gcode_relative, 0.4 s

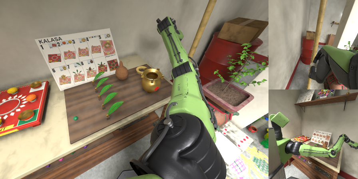R 382 -817 939, 26 -43 -86, -56 -80 23, 4, tips 18 33 106, 18 60 108, 6 44 65, -10 42 57. Base. Head -50 45. Camera 103 -63 1230, 46 -54 -71, -77 -64 0

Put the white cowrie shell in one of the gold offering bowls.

G91 G1 X-34.3 Y20.8 Z47.1 A11.1 B-3.3 C-3.0 S0.0
